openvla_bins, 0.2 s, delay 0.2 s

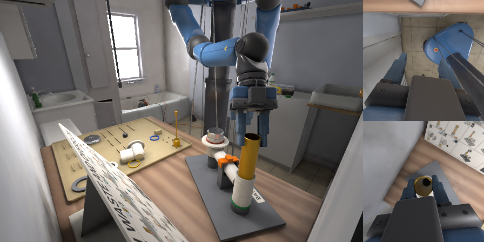R 160 46 391, -5 99 -12, -99 -4 11, 37. L 264 -6 769, -5 95 30, -54 -28 80, 70. Base. Camera 1268, -1 -92 -39

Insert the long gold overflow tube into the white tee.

128 128 128 128 128 128 140 128 128 128 128 128 128 190 128 128 128
